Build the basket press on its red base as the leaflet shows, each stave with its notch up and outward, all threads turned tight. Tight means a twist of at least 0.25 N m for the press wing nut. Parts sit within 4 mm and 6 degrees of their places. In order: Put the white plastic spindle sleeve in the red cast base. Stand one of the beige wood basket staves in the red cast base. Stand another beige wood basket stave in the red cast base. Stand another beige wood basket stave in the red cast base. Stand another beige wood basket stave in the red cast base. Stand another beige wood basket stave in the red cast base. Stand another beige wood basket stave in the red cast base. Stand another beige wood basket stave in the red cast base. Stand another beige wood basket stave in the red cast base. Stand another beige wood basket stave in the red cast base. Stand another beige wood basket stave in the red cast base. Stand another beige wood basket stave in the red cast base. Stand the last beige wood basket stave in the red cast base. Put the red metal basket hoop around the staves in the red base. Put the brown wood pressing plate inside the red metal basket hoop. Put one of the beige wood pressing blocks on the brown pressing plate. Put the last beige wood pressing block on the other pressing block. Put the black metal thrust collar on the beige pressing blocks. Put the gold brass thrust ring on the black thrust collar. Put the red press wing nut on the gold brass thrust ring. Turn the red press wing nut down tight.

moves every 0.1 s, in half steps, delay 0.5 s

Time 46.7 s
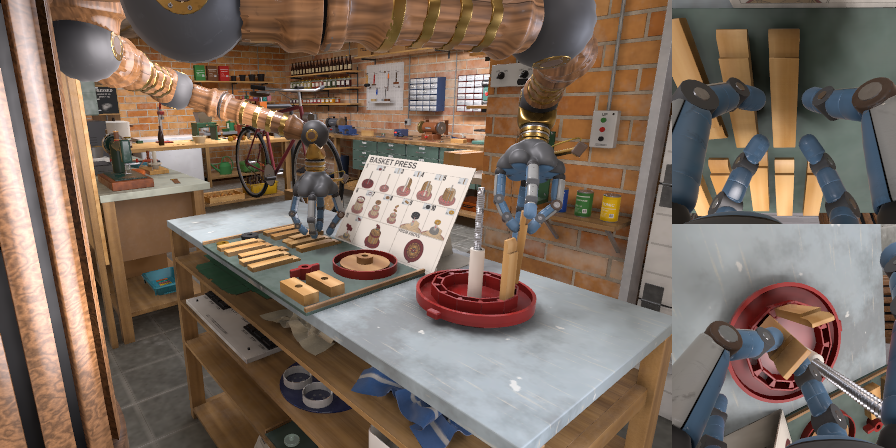C515 R595565473480588456407498538008t500485678i617500677m500513679r384500677e569478409 L484594573500600500599500485055t500538679i538500679m500463679r463500679e385490577

hold
hold
L500498496
hold
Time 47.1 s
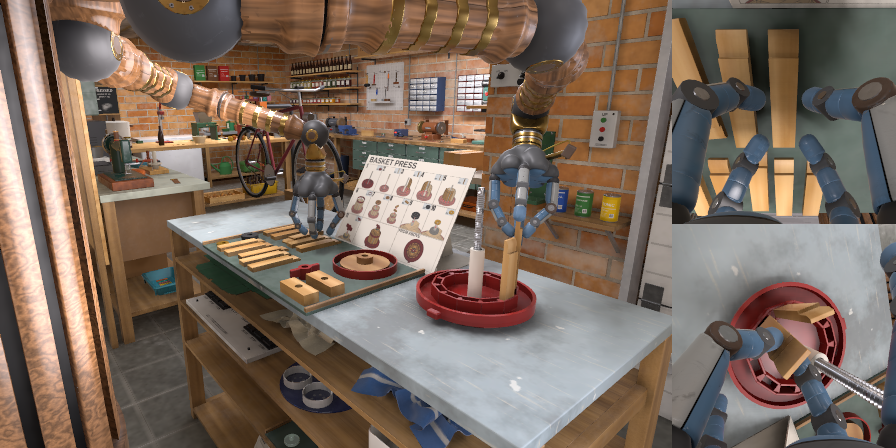C515 R595566472481587455408500539008t500485678i617500677m500513679r384500677e569478410 L485594573500600500599500486055t500538679i538500679m500463679r463500679e385490577

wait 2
R498504496500502500500 L498514498
R498510494 L498532496502500498500
R498512496500502498500 L500536496
R498508498 L498530498
R500504502 L498522496
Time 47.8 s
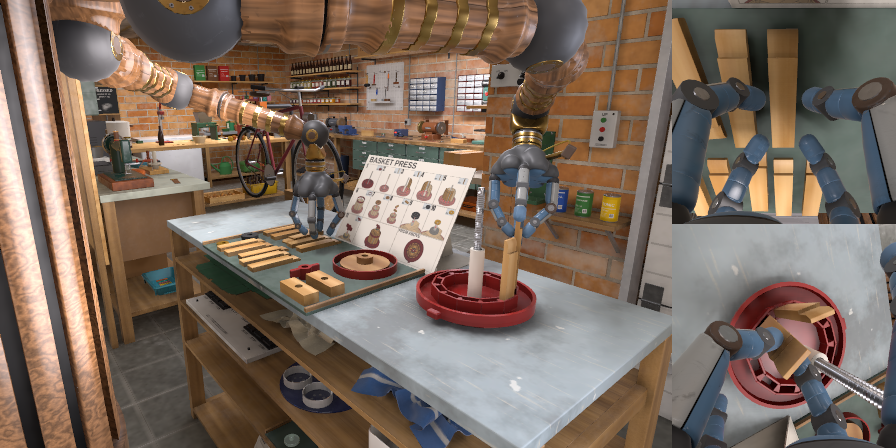C515 R595566473481587455408500539008t500485678i617500677m500513679r384500677e569478410 L485594573500600500599500486055t500538679i538500679m500463679r463500679e385490577

R502502504 L500514496t500497500i498500500m500503500r502500500
R498502496506500498500 L500506496t500492500i492500500m500508500r508500500
R494504484514500494500 Lt500488500i488500500m500512500r512500500
R492504474518500492500 Lt500495500i495500500m500504500r505500500
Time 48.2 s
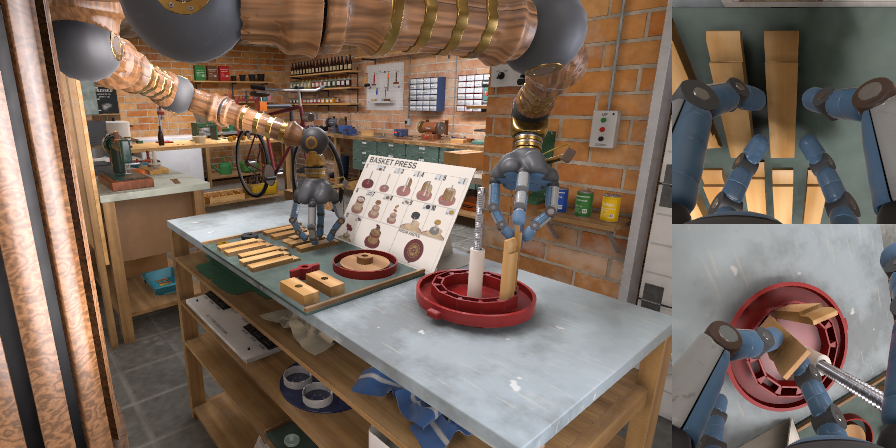C515 R595568472481587455408501540008t500485678i617500677m500513679r384500677e569479410 L485600573500600500599500486055t500538679i538500679m500463679r463500679e386494577

R490508474518500494500 Lt500497497i494501496m500507496r506499496
R492512480514500496500 Lt500493494i487502492m499514491r512499492
R494516488 Lt500489493i482502490m499519489r517498490
R496516496502500500500 Li485503493m497516493r515497493
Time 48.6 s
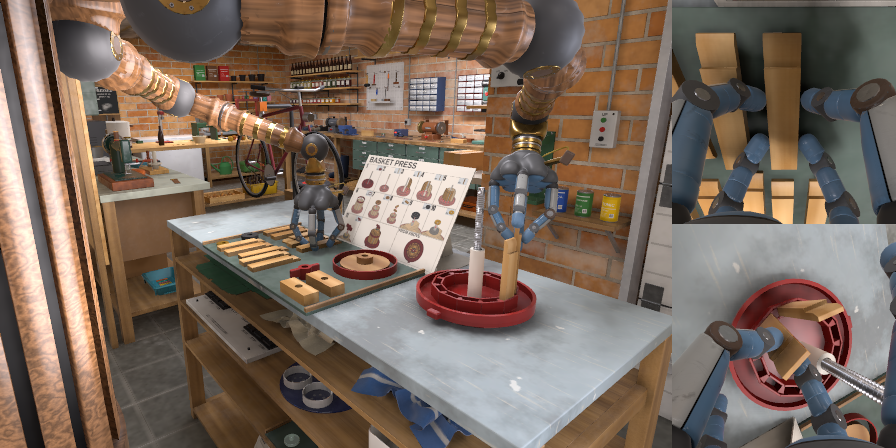C515 R594569473482589458408501540008t500485678i617500677m500513679r384500677e570478405 L485603573500600500599500486048t500533679i535500679m500466679r466500679e386495576

R498514498 Li488506494m495512494r513495494
Li490509495m492510496r511493495
Li490510496
Li490511496m491510496r512492495
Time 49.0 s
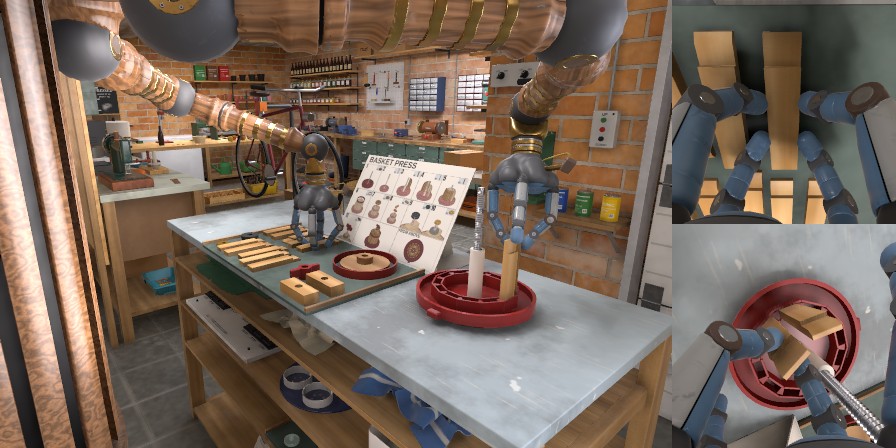C515 R593572468487594468408501540008t500485678i617500677m500513679r384500677e573478394 L485603572500600501599500486041t500531678i531497677m502470677r470502677e386496576

hold
R498500498t500509495i499500500m499487493 L500492498i490512495m490511495r512491495
Rt500503499m500495498 L502460492498504498500
Rt500499500i501500500m500501500 L508424480498510496500i490514495m489511495r512491494
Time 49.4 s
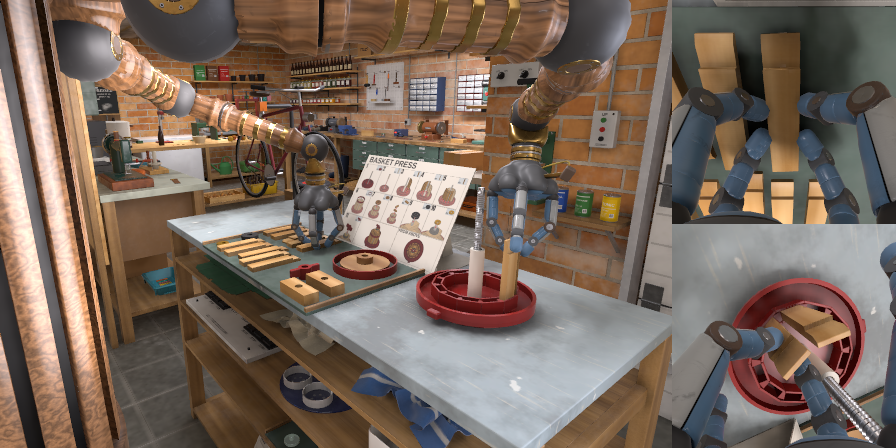C515 R593574468487594468408500540008t500485678i617500677m500513679r384500677e573479394 L485603573500600501599500486038t500531677i528495676m504473676r471503676e386496576

Rt500499500i501500500m500501500 L520406450496528490500
R498494496t500498499m500502499 L532406420494546484500m488511495r513490494
R500470496t500498499m500502499 L540412406492554476500e490486502
R500438498t500494500i505500497m500507500r494500497 L542416400490554470500m487510495r513489494e482502500
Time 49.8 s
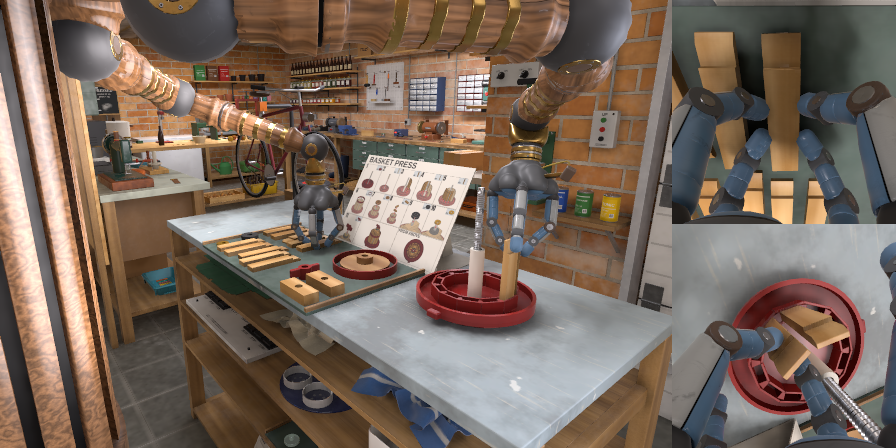C515 R593575468487594468408500540008t500485678i616500677m500513679r384500677e573479394 L485602572501600500599499485039t500531677i529496676m504472676r471503677e386494577

R500400498t500493500i516500491m500508500r483500491 L542422398490554462500e476522496
R500372498t500495501i517500490r481500489e500442492 L544428396490552452500m486511494r513488493e464538494
R496368498506492496500i516500490r482500489 L544428396490550444500e456558488
R488378500512484492500i515500489r486500490 L544426396492550438500e450570484
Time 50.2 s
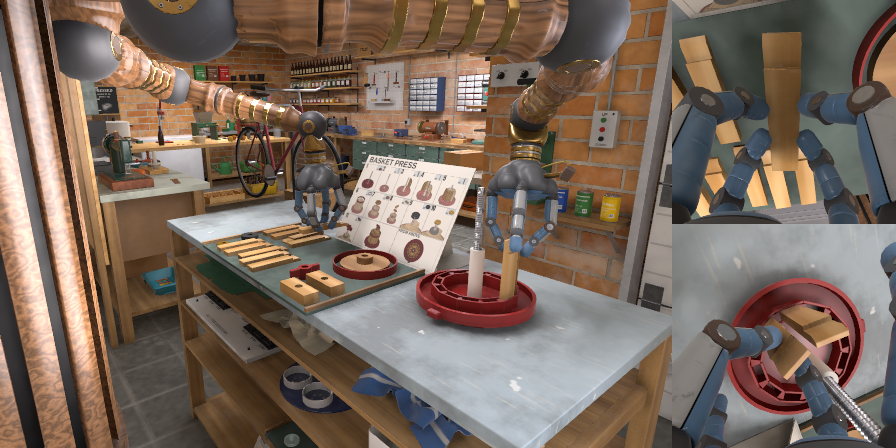C515 R593573468487594468408500540013t500483678i617500677m500516679r384500677e573478393 L491582560510599496591489461039t500531677i529496676m504472676r471503677e383486578

R480390502518470494500i512500491r489500491 L540422398496546434500e454578478
R474406506524454500500i508500493r493500494 L536420402500542434500e462584474
R466422510530438502500i504500497r496500496 L528430420502532444500e474574476
R460432512536426504500r495500496 L520446444500520458500e484556480
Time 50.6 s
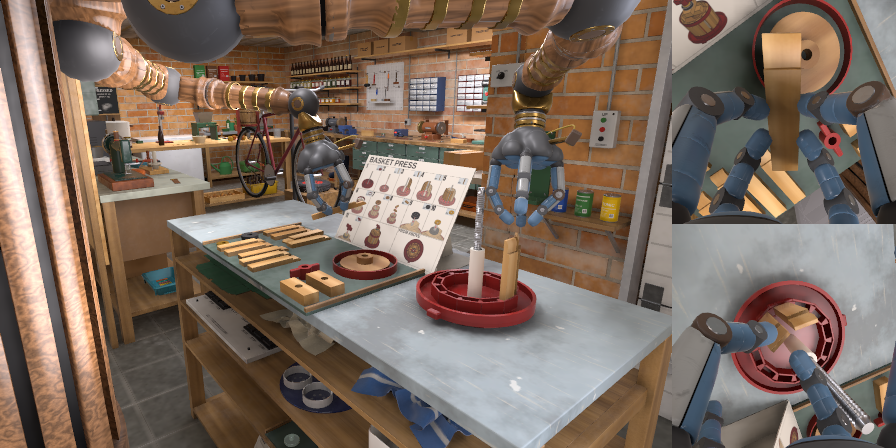C515 R593551468488594469408501539027t500476678i631500669m500523678r369500669e573464389 L501565537535592481561462430039t500531677i529496676m504472676r471503677e374492577

R456440514538416504500 L512470470500510476500
R452446516540410500500i504500496
R448454518538408494500r499500499
R446460520536408490500 L498500498498500498500
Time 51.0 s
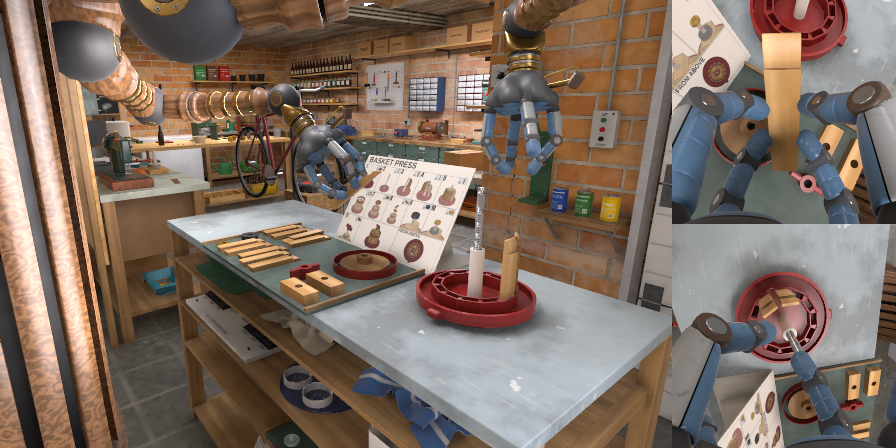C515 R589528470499599483401500511028t500476679i644500659m500524678r358500661e572453376 L511548515564568463512445418039t500531677i529496676m503472676r471503677e366506572

R442470524534408486500i504500496
R438480526532408484500i503500497e504568478
R434490528530410482500
R432500530528412480500
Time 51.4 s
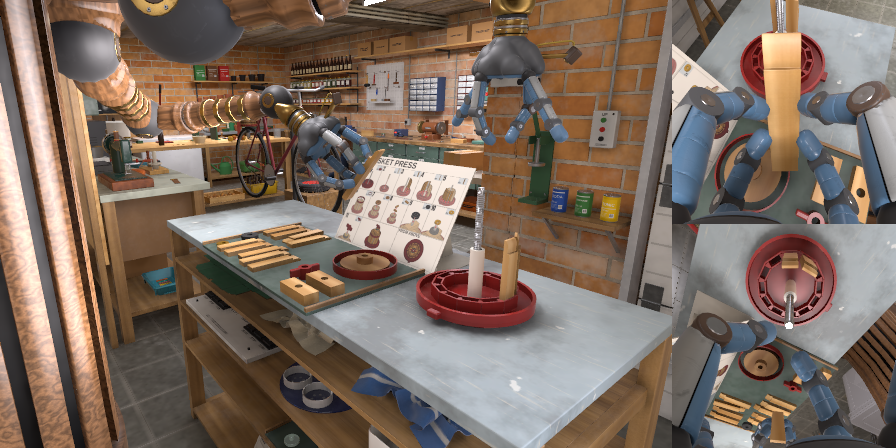C515 R579515475500599512415507448028t500476679i643500660m500524678r354500657e572456361 L513542510570559460498444417039t500531677i529496676m503472676r471503677e365510571

R428504532530412478500
R426506532532414476500i503500497
R426506532534418476500
R426508532536422476500 Lt501490495r512487494
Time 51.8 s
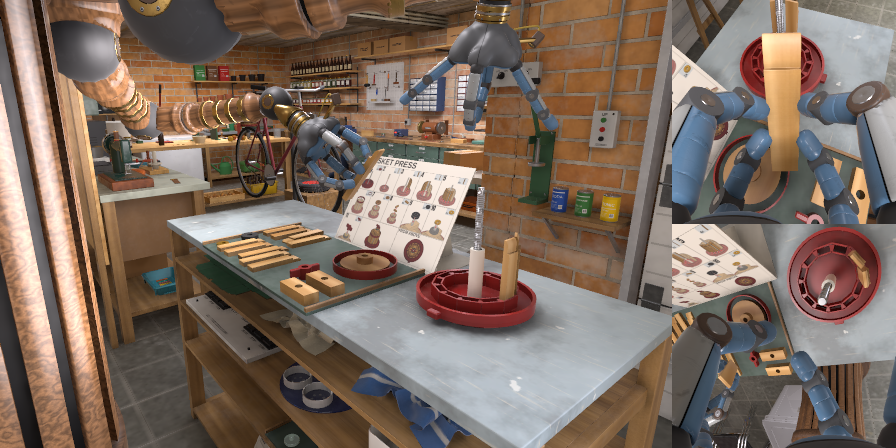C515 R566509481495594535471532410028t500476679i643500661m500524678r354500657e573468355 L513542509571558459498444417039t500531677i529496676m503472676r471503677e364511570

R424522534532438482500i503500497
R424538534524456490500
R434546528514476496500i503500497
R448544522i503500497
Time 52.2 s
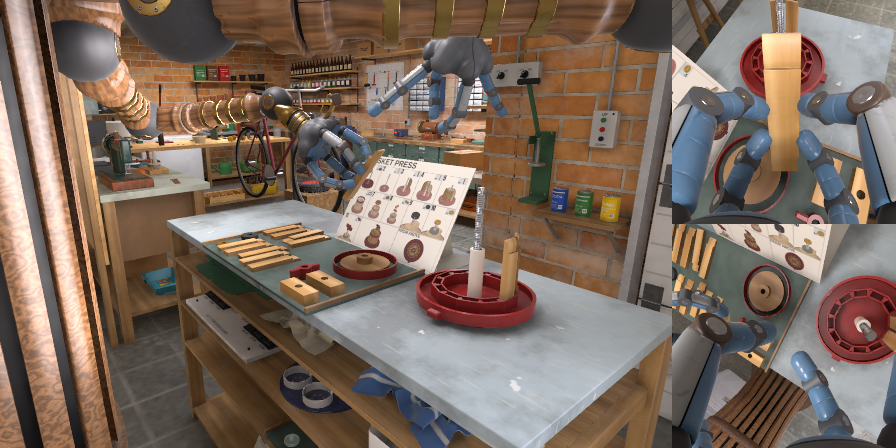C515 R550510489484586549538551423028t500476679i642500661m500524678r354500657e573482356 L513542509571558459498444417039t500531677i529496676m503472676r471503677e365511570

R470526510i506500494
R490506500 L498498498
hold
hold
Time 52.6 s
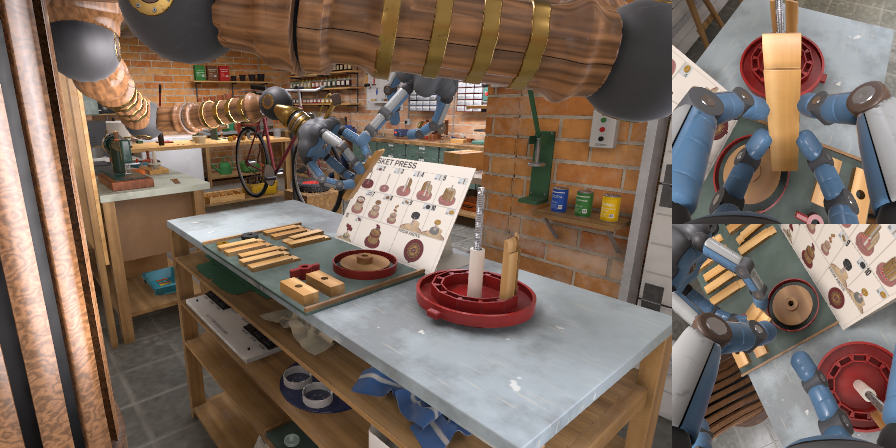C515 R532517498471577556571557459028t500476679i640500663m500524678r354500657e572496361 L513542509571558459498444417039t500531677i529496676m504472676r471502677e365511570

hold
hold
R492508504
R486518508502500500500
